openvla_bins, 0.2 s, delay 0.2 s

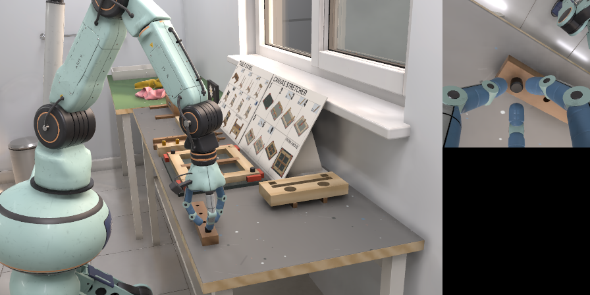R -32 174 1149, 5 95 32, -26 -30 92, 26, tips 0 -20 147, 18 10 147, -19 11 147. Base. Camera 585, -5 -95 -32

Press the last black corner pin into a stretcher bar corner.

128 130 129 128 128 128 19 128 130 128 126 127 128 130 127 128 128 128 128
